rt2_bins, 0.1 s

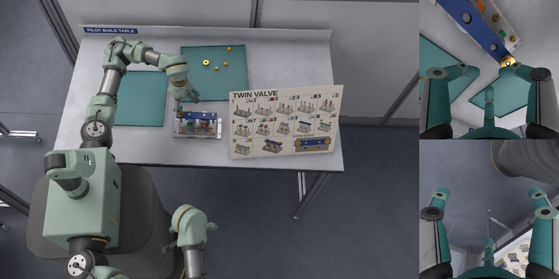R 355 -140 185, 0 0 -100, 0 100 0, 142, tips 0 -82 147, 71 41 147, -71 41 147. L 334 428 124, 1 -1 -100, -37 -93 1, 38, tips 0 27 133, 24 -13 133, -23 -13 132. Base. Camera 412 -413 1436, 1 45 -89, 100 -7 -2

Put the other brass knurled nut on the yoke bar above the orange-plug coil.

0 128 128 128 128 128 128 0 128 128 128 128 128 128 128 128 128 134 144 126 128 128 158 187 128 128 128 128 128 128 128 128 128 128 128 128
